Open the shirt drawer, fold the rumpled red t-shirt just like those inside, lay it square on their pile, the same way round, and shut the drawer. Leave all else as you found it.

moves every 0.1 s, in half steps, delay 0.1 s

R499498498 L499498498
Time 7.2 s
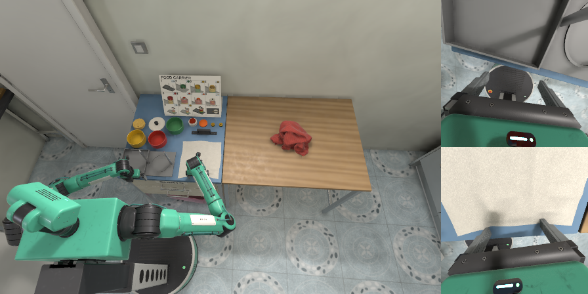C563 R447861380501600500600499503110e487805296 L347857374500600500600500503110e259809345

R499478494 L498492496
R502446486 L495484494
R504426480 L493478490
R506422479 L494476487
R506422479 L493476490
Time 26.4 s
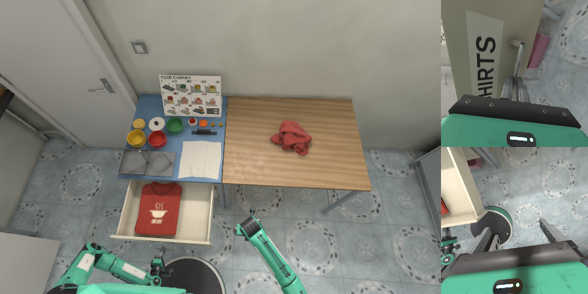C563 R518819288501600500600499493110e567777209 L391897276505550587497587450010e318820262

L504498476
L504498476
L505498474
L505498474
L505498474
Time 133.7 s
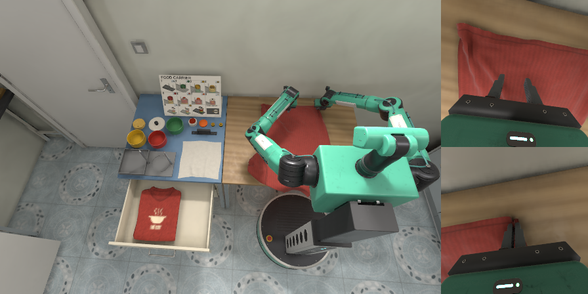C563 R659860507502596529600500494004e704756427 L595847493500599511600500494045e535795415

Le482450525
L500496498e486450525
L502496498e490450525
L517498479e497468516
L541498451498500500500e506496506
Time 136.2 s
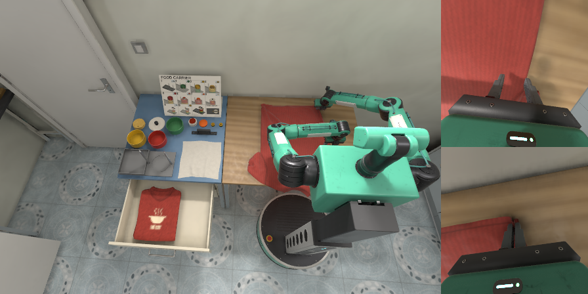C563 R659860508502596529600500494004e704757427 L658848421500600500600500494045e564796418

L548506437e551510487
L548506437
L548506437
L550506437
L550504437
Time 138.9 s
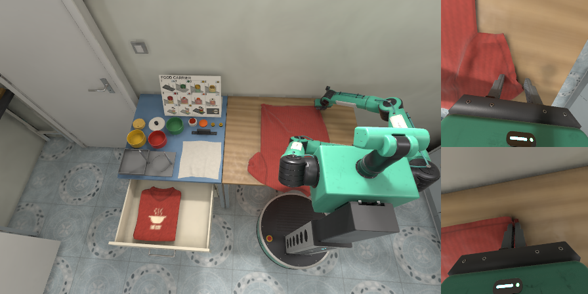C563 R660860507502596529600500494004e704757427 L685860386500600500600500493045e594805403

L498504498
L498504498
L498504498
hold
hold
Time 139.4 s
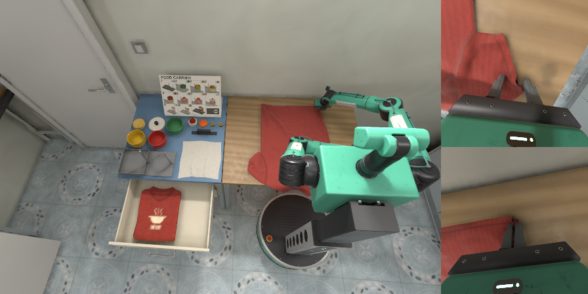C563 R660860507502596529600500494004e704757427 L685861386500600499600500493044e594806402

hold
L498500498500500500497
L496500498
L494498498500500500497
L492500501
L492502501500500500497
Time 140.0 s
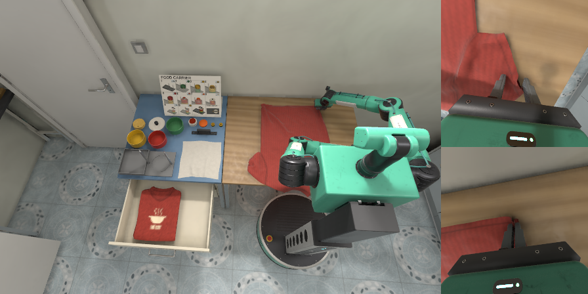C563 R660860507502596529600500494004e704757427 L685861386499600499600500493039e593806402

L492502499
L494502498500500500497
L494502498
L492502499500500498497
L492502499
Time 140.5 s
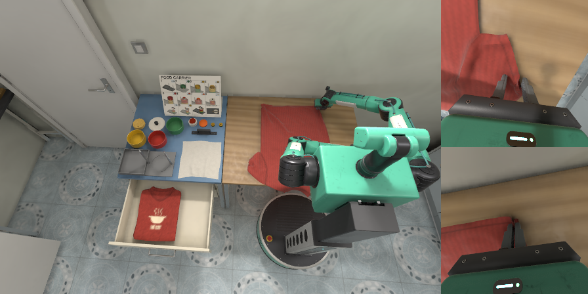C563 R660860507502596529600500494004e704757427 L683861386499600499600501493030e592806403

L494504498500500500497
hold
L498502498502500500497
hold
L498502498500500500497
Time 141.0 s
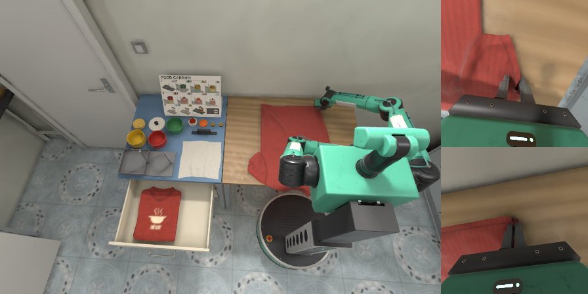C563 R660860507502596529600500494004e704757427 L683861386500600500600500493023e591806403

hold
L500502498500500498497
hold
L498502498500500500497
hold
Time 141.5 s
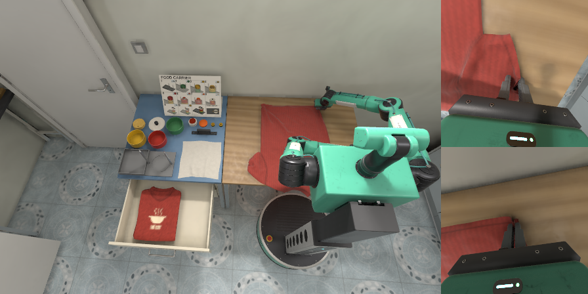C563 R660860507502596529600500494004e704757427 L682861386500600500600500493015e591806403

L500502498500500500493
L498502498500500500493
L498504498500500498495
L500502498
L500502498500500500500
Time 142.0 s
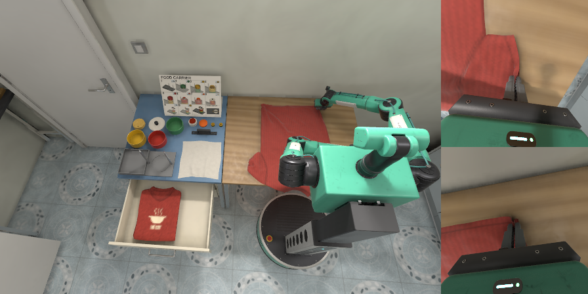C563 R660860507502596529600500494004e704757427 L682861386500600500600500493003e591807403

hold
hold
hold
R498488498 L492472499500500496500
R496480498502500498500 L484444499500500494500
R494476498 L480436501499500492500
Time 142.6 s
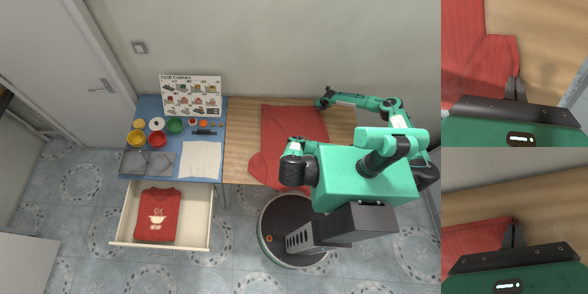C563 R660859507502596529600500494004e704756427 L682859386500600500600500494003e590806403

R492476499 L478440499500500494500
R492478499502500498500 L474444500500500494500
R490480499 L470448500500500494500e469488522
R486482499 L462450500500500494500
R484482499500500498500 L454452501500500496500
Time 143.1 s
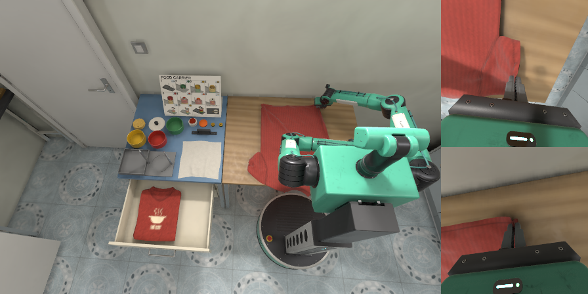C563 R658854508504595531600498494004e704752428 L676844387507600499600493494003e583804408

R484484497 L448458501500500496500
R482484497502500498500 L446462501500500494500
R482486499 L442466502500500494500
R480488499502502498500 L438470502500500494500
R480488499 L434476502500500496500e429492511
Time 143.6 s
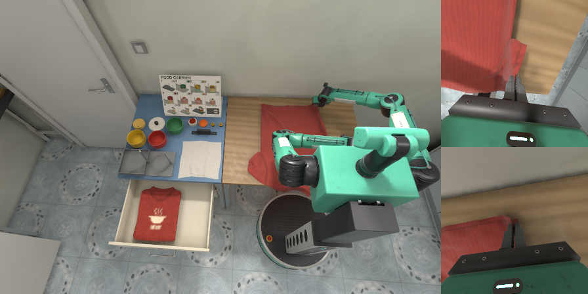C563 R653850508505595531600497494004e702750429 L662833388512599499599488494003e569803412

R478490499502500498500 L432480502500500496500
R478492499 L432486502500500494500
R480494497502500498500e472504506 L430492502500500494500
R480496497e472502504 L430496502500500494500
R478498499500500498500 L428502503500500496500
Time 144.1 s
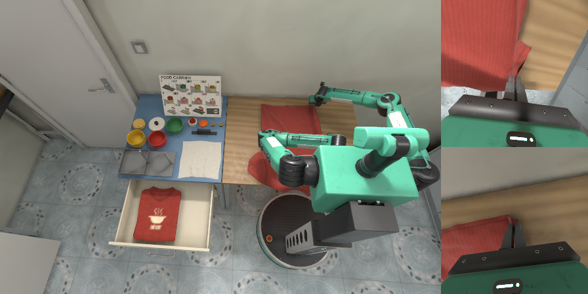C563 R648848508507594532600495493004e697749430 L643828389518598499598482494003e549802412

R478500499500500498500 L430508502500500496500
R478500499502500498500 L432512502500500494500
R480502497502500498500 L436518502500500494500
R482504497502500498500 L438522500500500494500
R482506499 L442526502500500494500e412480463
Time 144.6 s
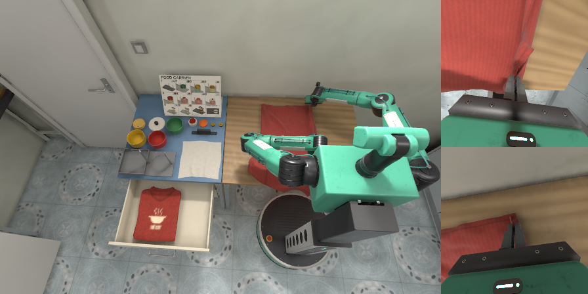C563 R642849508509594533600493493004e691750430 L624831390523597499597477494003e523799405

R484508499502500498500 L446532501500500494500e417476461
R486508499 L450538501500500494500
R488508499 L456538501500500494500
R490510497502500498500 L462542500500500494500
R492512497 L468546502500500494500
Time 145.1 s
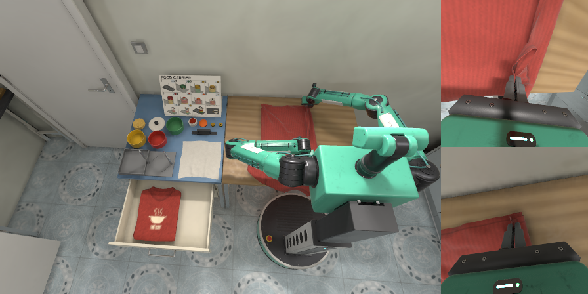C563 R637852509510594533599492493004e686753429 L610840391528596498596472494003e502794393

R494514498 L474548502500500494500
R496514500502502498500 L480548499502500494500
R498512498 L488550499502500496500
R500512496 L494548498500500496500
R502506496 L498528498500500496500
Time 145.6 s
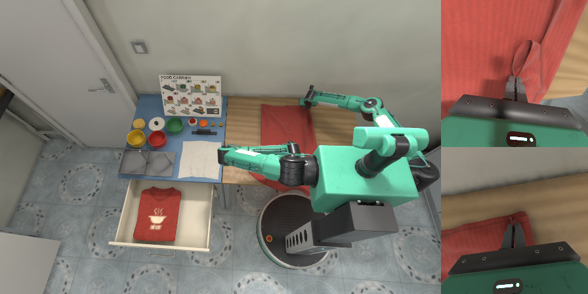C563 R635856509512593534599490492004e681757428 L603853391533594498594467494003e493793383

L500510498
hold
R502498498
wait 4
R504496496 L504498498
L506498498
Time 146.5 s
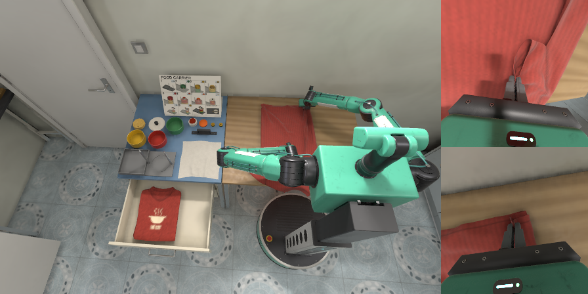C563 R635857509512593534599490492004e681758428 L603857392535594498594465494003e492793382

hold
hold
hold
hold
R502500496 L494500498500500496500
R502502496 L488500499499500492500
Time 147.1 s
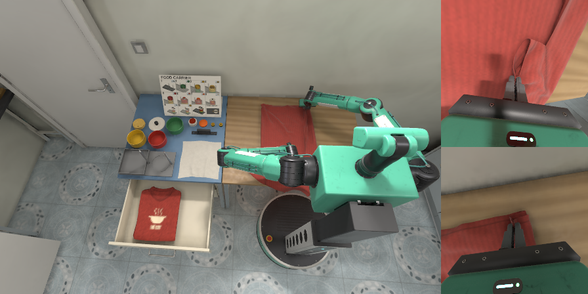C563 R635857509512593534599490492004e681758428 L603857391535594498593465494003e493794382

R500502498 L486502497499500492500
R500502498 L486502497499500492500
R502502498 L486502497499500492500
R502502498 L486502499499500492500
L492500499
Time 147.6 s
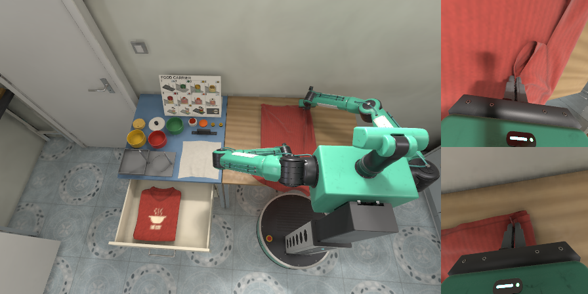C563 R635858509512593534599490492004e681759428 L599858391542591497591458494003e487789377

R502500496
hold
hold
hold
R498498498500500500524 L500498498500500500525
R494498500 L496498498
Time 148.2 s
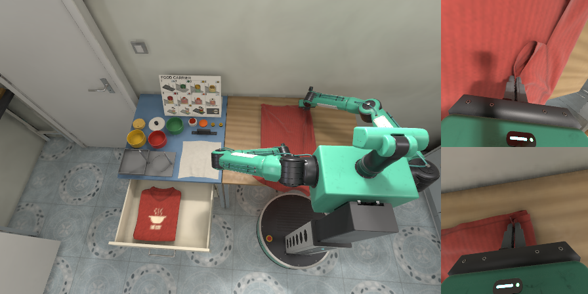C563 R635858508512593534599490492004e680759428 L598858391543590497590457494003e485788376

R490498499 L494498498
R490496499 L496498498
L498498498e496492506
R500496498
hold
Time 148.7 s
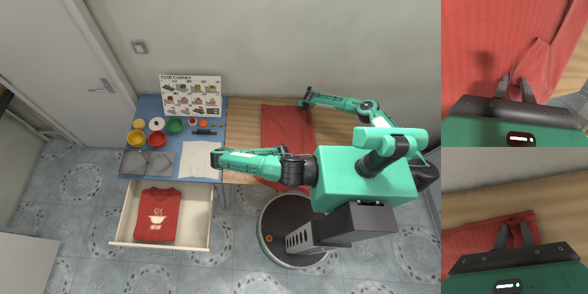C563 R633858509512593534599490492028e678760428 L596858392543590497590457495028e484786376

hold
hold
R488482493 L486482499
R477470489 L470468502500500502500
R489466479496500502500 L460468509503500512500
R510472467492500504500 L461476514502500524500
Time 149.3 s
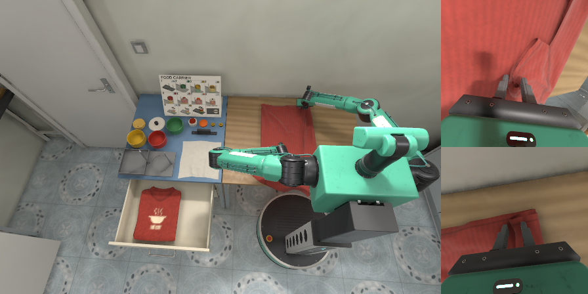C563 R630855508512593534599490492028e678758428 L593855392543590497590457495028e481782375

R526474466490500507500 L463478518502500528500
R526476464489498509500 L465476518502500530500
R524476464489498509500 L461476518502500530500
R522476465490500507500 L461476518502500530500
R522474463490500507500e544474499 L461476518502500530500
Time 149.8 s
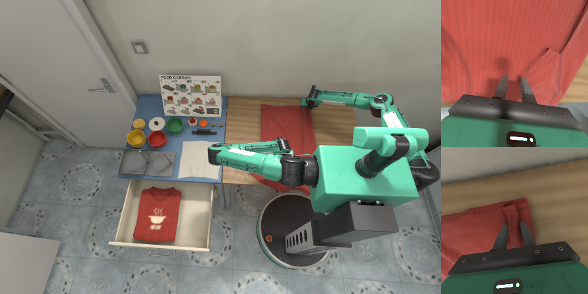C563 R634849499506596526600496494028e691750430 L582849397520598499598480494028e482779380

R520476465490500507500 L463476516502500530500
R515484479492500504500 L479484509501500520500
L494494502
hold
hold
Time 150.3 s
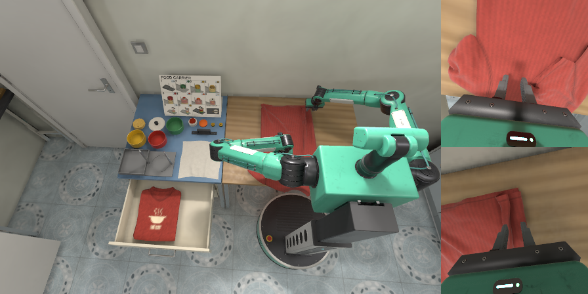C563 R638844493502598520600500494028e700746430 L575844401500600500600500494028e484778385

hold
hold
B500503500
B501514500
B503528500
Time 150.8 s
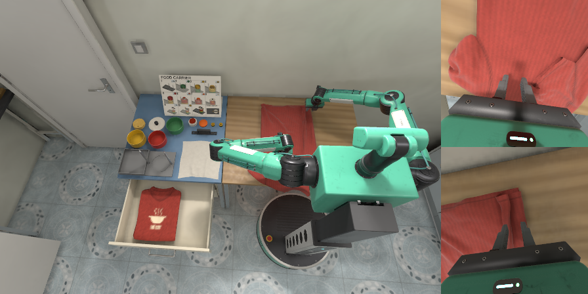C563 R638844493502598520600500494028e699746430 L574844401500600500600500494028e483778385

B504541500
B504551500
R494498496 B504557500
B505558500
B505554500
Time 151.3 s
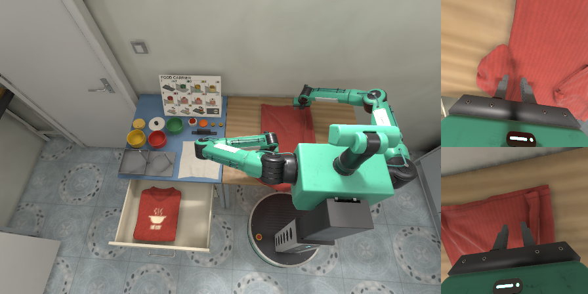C563 R614844497502598520600500494028e677746433 L551845404500600500600500494028e461778388

B504546500
B502534500
B501521500
hold
hold
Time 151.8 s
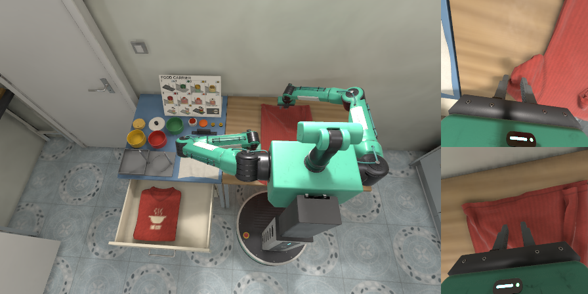C563 R592844500502598520600499494028e656746436 L529845407500600500600500494028e439778391

hold
hold
hold
hold
hold
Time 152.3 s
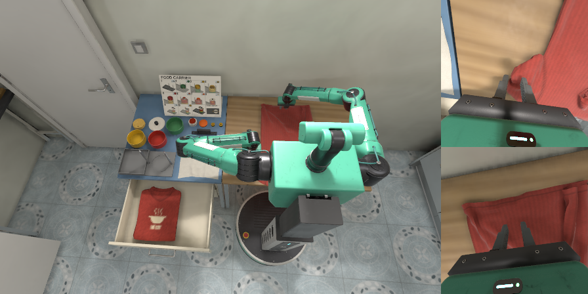C563 R593844499502598520600500494028e655746436 L530844407500600500600500494028e439778391

hold
R505498460496500500510 L514498535500500500516
R505498420494500500500 L523498571502500500500
R506500405494500500500e534478496 L526498587
R506500405492500501500e528482496 L525498585
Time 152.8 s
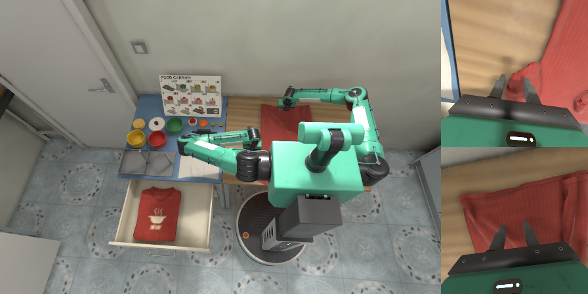C563 R593844491502598518600499494038e659744435 L532845415500600500600500494044e442779395

R504498406490500501500e530488494 L525498585502500500500
R504498406490500503500e528490494 L525498585504500500500
R506498405492500503500 L527496584
R506500405492500501500 L527496584
R508500405492500501500 L525498583504500500500
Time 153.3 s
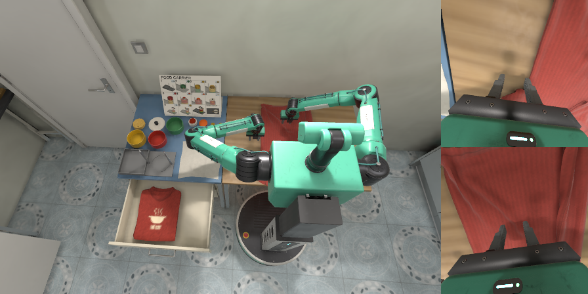C563 R594844466500599511600500494038e667739434 L538845439500600502600500494044e451780406

R506498405492500501500e516496495 L525498585e545496541
R506498407490500501500e512496497 L525496585e547494543
R504500408490500501500e510500497 L525496585e549496541
R504500406492500501500e508504497 L525498585504500500500
R500498410492500501500 L525498581e552498535
